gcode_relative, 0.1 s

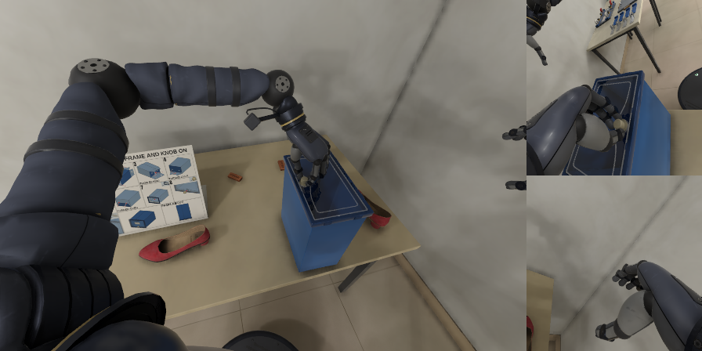R 567 -300 454, 62 17 -76, 74 19 65, 79, tips 15 0 124, 21 94 125, 4 94 126, -13 94 122, -28 95 107. L 487 65 337, 2 -5 -100, 34 94 -4, 8, tips 15 -33 124, 21 -60 126, 4 -53 124, -12 -52 121, -27 -54 109. Base. Head 23 45. Camera 125 31 694, 65 27 -71, 38 -92 0

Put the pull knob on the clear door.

T1 G91 G1 X0.0 Y0.0 Z0.0 A0.0 B0.0 C0.0 S78.7
T2 G91 G1 X0.0 Y0.0 Z0.0 A0.0 B0.0 C0.0 S12.8
T2 M100 (thumb) 0.0 1.6 0.1
T2 M100 (index) 0.1 -1.4 0.0
T2 M100 (middle) 0.0 -1.6 0.0
T2 M100 (ring) 0.0 -1.6 0.0
T2 M100 (little) 0.0 -1.6 0.0
